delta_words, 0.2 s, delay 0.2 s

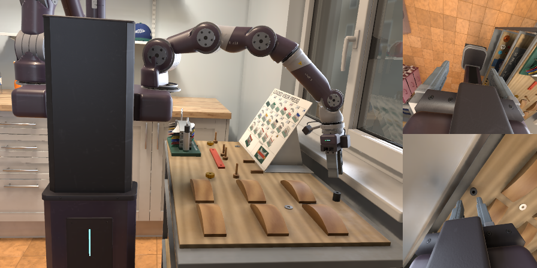R 436 357 1076, 17 98 -12, -60 0 -80, 32. L -487 165 1487, 0 100 0, 99 0 14, 94. Base. Camera 455, 1 24 97, 100 -6 0

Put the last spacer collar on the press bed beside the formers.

R left 3 up 1 near 2 cw 1 open 6 L right 0 B500500500
